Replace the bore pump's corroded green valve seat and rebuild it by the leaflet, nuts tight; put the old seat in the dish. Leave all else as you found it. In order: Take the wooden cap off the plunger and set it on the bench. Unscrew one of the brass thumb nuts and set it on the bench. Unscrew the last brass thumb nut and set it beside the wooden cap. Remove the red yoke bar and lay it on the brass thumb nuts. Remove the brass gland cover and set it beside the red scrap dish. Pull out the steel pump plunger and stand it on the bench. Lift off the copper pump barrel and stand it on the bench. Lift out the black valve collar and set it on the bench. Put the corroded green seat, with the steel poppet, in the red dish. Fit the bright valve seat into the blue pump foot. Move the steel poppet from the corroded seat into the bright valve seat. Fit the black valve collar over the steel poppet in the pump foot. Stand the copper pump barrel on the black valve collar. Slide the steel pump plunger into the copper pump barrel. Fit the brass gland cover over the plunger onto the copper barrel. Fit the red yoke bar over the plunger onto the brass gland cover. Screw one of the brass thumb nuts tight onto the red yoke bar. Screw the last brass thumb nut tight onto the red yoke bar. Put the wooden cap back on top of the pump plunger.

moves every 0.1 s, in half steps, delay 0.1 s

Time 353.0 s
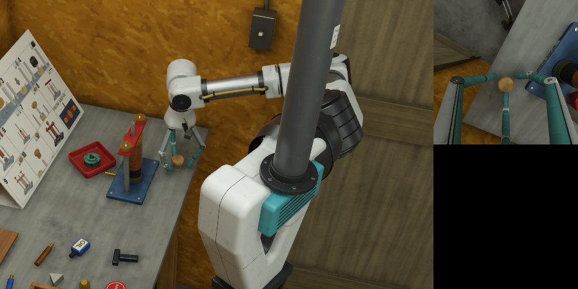C541 R497811582500600500402500522048t500470699i526515699m474515700e583715559

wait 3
R501498496
hold
hold
Rt500504501i496498500m505497500
hold
Rt500504500i496498500m505497500
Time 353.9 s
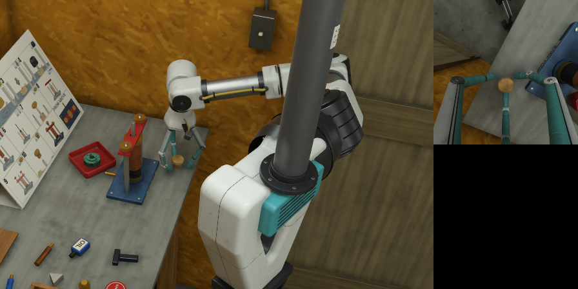C541 R497812582500600500402500522042t500472700i524514699m477514700e583715559

Rt500506500i496498500m505497500
Rt500506500i496498500m505497500
Rt500505500i496497500m505497500
Rt500506500i496497500m505497500
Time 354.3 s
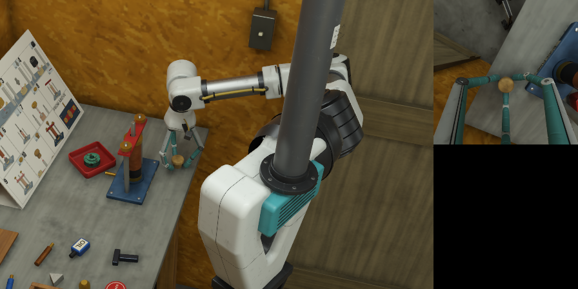C541 R497812582500600500402500522028t500480700i518511699m484510700e583715559

Rt500506500i496498500m505497500
Rt500505500i496498500m505497500
Rt500504499i496497499m505497498
Rt500511496i487492495m514492494
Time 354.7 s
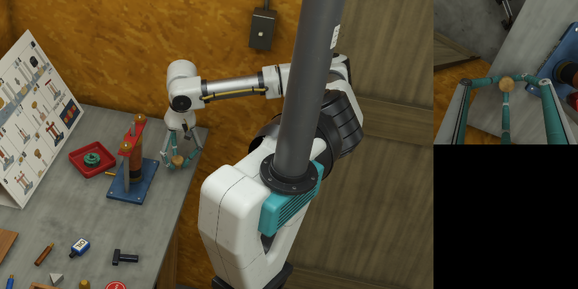C541 R497812582500600500402500522021t500484700i516510700m487508700e583715559

Rt500518493i478487491m522487490
Rt500519492i475485489m523486489
Rt500517493
Ri475484489
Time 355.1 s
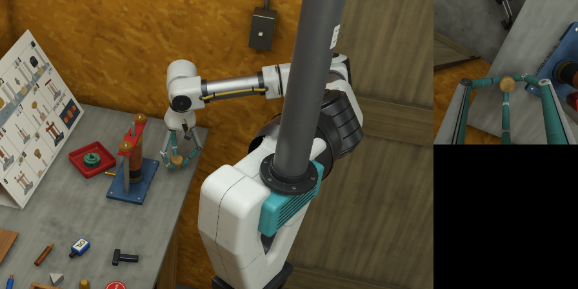C541 R497812582500600500402500522018t500487698i516510699m488507699e583715559

Rm523487490
Rm523488490
hold
hold
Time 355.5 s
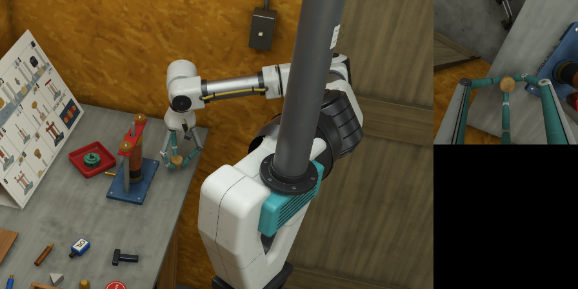C541 R497812582500600500402500522018t500487698i516510699m489507699e583715559

R501486496
R501474496e503484505
R500452498
R500430498
